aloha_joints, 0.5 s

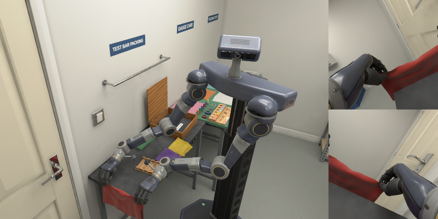R joints 31 36 -25 34 104 -47 -99, 661 -242 853, 47 39 -80, 72 36 59, 0, tips 14 45 122, 21 56 125, 4 56 124, -12 50 121, -28 54 109. L joints -40 29 -18 43 -70 -69 111, 565 -50 853, 59 13 -80, -72 -36 -59, 0, tips 16 -46 122, 21 -58 125, 3 -56 124, -13 -57 120, -27 -55 109. Torso joints 681. Base. Camera 906 694 1831, -49 -73 -48, -84 55 1
[-0.705, 0.506, -0.311, 0.752, -1.225, -1.204, 1.943, 0.00, 0.016, -0.046, 0.122, 0.021, -0.058, 0.125, 0.003, -0.056, 0.124, -0.013, -0.057, 0.120, -0.027, -0.055, 0.109, 0.540, 0.625, -0.438, 0.589, 1.819, -0.816, -1.735, 0.00, 0.014, 0.045, 0.122, 0.021, 0.056, 0.125, 0.004, 0.056, 0.124, -0.012, 0.050, 0.121, -0.028, 0.054, 0.109, 0.681, 0.000, 0.000, 0.000]

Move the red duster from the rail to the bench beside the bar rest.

[-0.795, 0.503, -0.331, 0.674, -1.228, -1.277, 2.048, 0.01, 0.017, -0.060, 0.116, 0.020, -0.048, 0.122, 0.004, -0.053, 0.123, -0.013, -0.057, 0.121, -0.028, -0.055, 0.109, 0.634, 0.554, -0.471, 0.616, 1.855, -0.874, -1.812, 0.00, 0.017, 0.057, 0.117, 0.020, 0.047, 0.121, 0.004, 0.052, 0.123, -0.012, 0.050, 0.121, -0.028, 0.054, 0.109, 0.680, 0.000, 0.000, 0.000]
